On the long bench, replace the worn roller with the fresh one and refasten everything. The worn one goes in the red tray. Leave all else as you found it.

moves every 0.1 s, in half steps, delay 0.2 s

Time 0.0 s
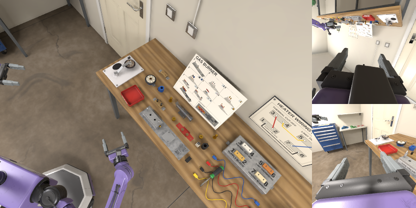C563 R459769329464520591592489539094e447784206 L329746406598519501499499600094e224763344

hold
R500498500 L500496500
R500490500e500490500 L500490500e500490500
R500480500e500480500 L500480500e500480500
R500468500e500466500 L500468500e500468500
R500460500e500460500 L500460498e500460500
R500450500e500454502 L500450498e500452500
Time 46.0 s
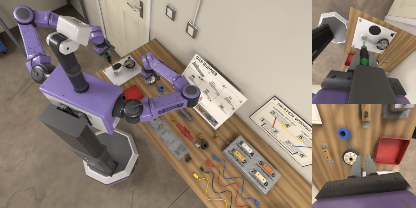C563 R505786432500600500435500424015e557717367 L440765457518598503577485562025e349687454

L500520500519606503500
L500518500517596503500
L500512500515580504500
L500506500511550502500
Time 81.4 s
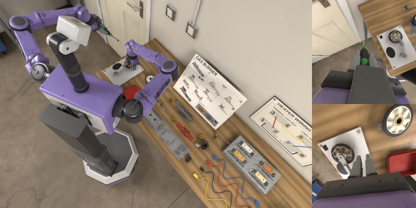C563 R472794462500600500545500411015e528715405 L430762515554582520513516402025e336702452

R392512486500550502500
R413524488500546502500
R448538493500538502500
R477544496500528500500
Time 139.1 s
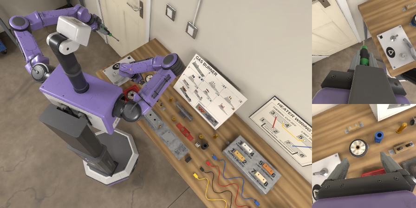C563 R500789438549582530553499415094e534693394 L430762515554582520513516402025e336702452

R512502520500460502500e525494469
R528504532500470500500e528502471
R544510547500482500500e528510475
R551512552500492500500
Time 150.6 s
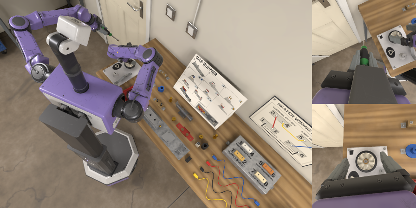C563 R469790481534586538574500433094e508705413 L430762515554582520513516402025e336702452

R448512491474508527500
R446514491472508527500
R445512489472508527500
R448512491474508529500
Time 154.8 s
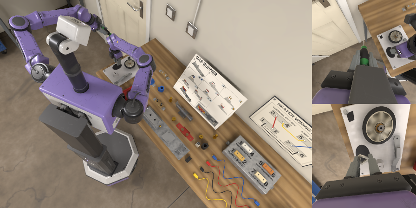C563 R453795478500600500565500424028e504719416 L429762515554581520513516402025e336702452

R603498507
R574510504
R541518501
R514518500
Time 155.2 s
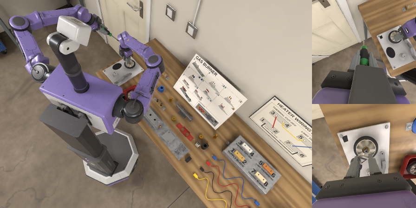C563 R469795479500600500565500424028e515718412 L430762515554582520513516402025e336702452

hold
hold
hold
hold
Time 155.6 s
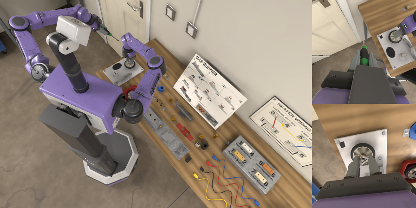C563 R471797479500600500565500424028e516719412 L429762515554582520513516402025e336702452

R500502500
R500506500
R500510500
R500514500
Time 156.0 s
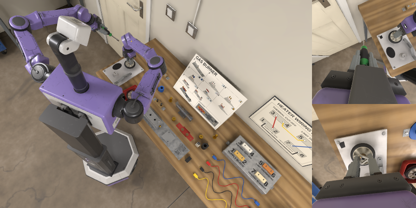C563 R471798479500600500565500424028e516719412 L430762515554582520513516402025e336702452

R500514498
R500512498
R500506500502500502500
R500500500500500500500
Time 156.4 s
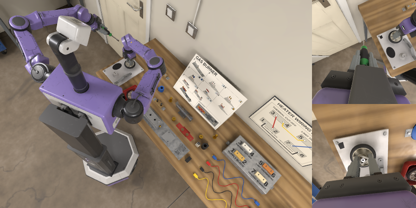C563 R471800479500600500565500424028e515720412 L430762515554582520513516402025e336702452

R500500500500500500500
hold
hold
hold
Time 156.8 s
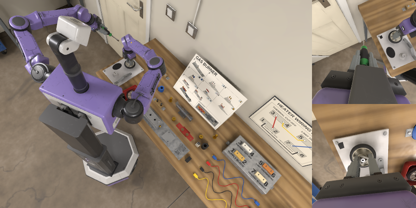C563 R471800479500600500565500424028e515720412 L430762515554582520513516402025e336702452

hold
R502504500
R502508500
R502514500
R502518500
R502522500
R502526500
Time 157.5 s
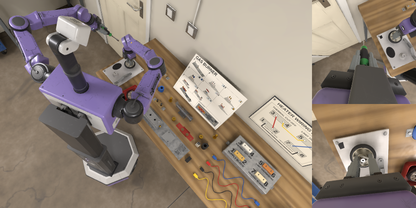C563 R471800479500600500565501424028e515721412 L429762515554581520513516402025e336702452

hold
hold
hold
R502518500
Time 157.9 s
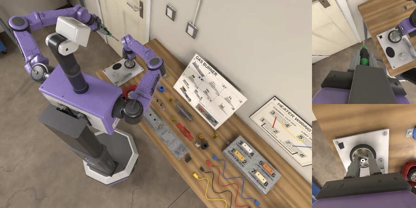C563 R471801479500600501565501424028e515721412 L429762515554581520513516402025e336702452

R502510500
R502502500
R502496500
R502494500
hold
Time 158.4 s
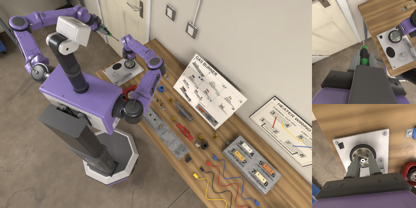C563 R471801479500600500565500424028e516721412 L429763515554582520513516402025e336702452

hold
R502496500
R502500500502500500514
hold
R500500500500500500500
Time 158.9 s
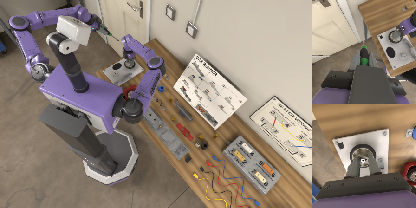C563 R471801479500600500565500424030e516720412 L429762515554582520513516402025e336702452

hold
hold
hold
R500498498
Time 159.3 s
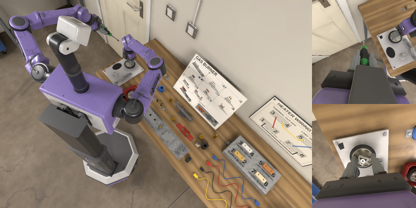C563 R471801479500600500565500424042e516721412 L430762515554582520513516402025e336702452

R499482496
R498464490502500498494
R492458467510500488500
R488462439519500479500
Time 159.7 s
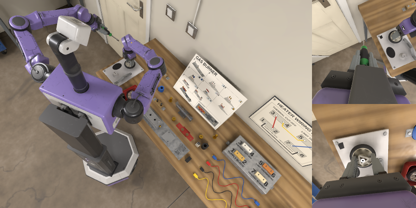C563 R471799479500600500565500424042e516719412 L430762515554582520513516402025e336702452

R482468420524500472500
R481472414525500469500
R482482418525502469500
R484494428524502472500
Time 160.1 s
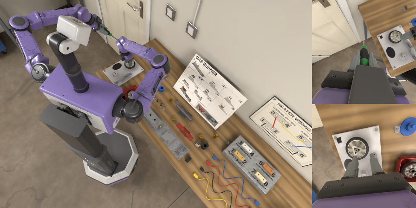C563 R468791465516598515565501424036e521708409 L430762515554582520513516402025e336702452

R488520451515500481500
R494538475
R499532494
R502516500
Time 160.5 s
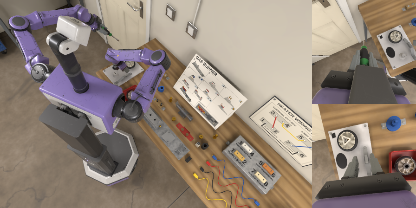C563 R465793455529592525565501424036e517704409 L429762515554582520513516402025e336702452

hold
R500500498
hold
hold
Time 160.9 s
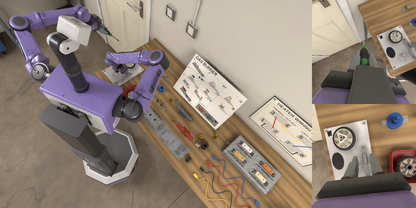C563 R466795455529592525565500424036e517705410 L430762515554582520513516402025e336702452

hold
R500514500
R500528500
R500540500
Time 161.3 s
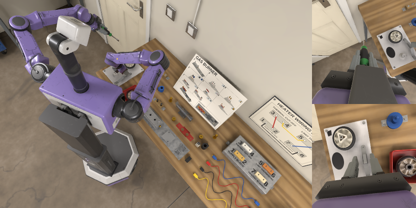C563 R466795455529592525565500424036e517706410 L430762515554582520513516402025e336702452

R500544500
R500542500
R500534500
R500520498
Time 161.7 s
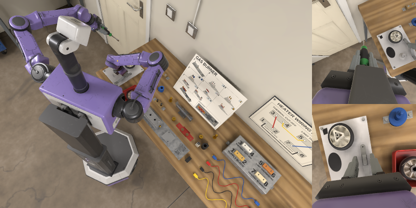C563 R466803455529592525565500424036e516711411 L429762515554582520513516402025e336702452

hold
hold
R500500500500500500471
hold
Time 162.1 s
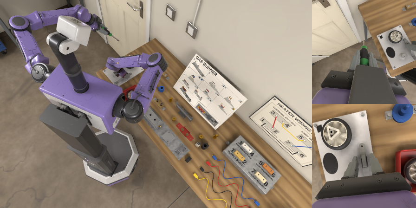C563 R465807455529592525565500424036e515713412 L430762515554582520513516402025e336702452

hold
hold
hold
hold
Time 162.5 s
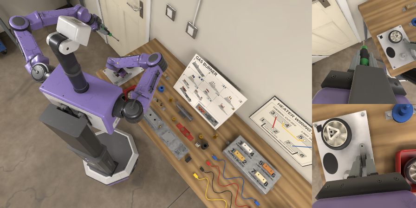C563 R465807455529592525565500424017e515713412 L430762515554582520513516402025e336702452

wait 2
R500486500
R502474500503500495500
R505460503510500488500
R505456505517500479500
R502454514520500476500
R498460523519500479500
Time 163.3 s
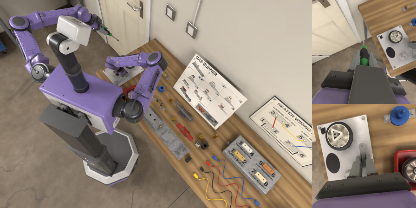C563 R466801456533590529565500424017e513707412 L430762515554582520513516402025e336702452

R493472542512502486500
R490484561
R487492569
R487496565
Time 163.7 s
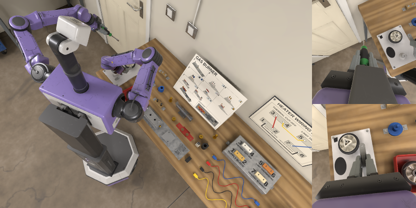C563 R466795461544582537565500424017e505704414 L429762515554582520513516402025e336702452

R490506546
R492514526
R497514509
hold
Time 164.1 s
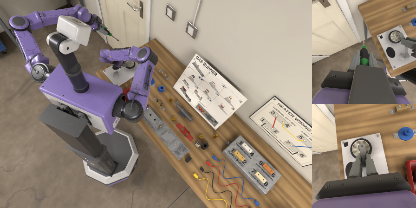C563 R463795473544582537564500423017e501708415 L429762515554582520513516402025e336702452

hold
hold
hold
hold
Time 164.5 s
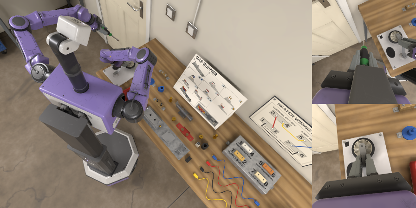C563 R463796473544582537564500424017e501708416 L429762515554582520513516402025e336702452

hold
R500502500
R498506500500498500500
R498510498
R498510498
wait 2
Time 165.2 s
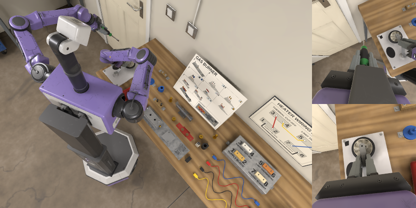C563 R463798473544582537565500424017e500709416 L430762515554582520513516402025e336702452

R500502500500500502519
hold
hold
hold
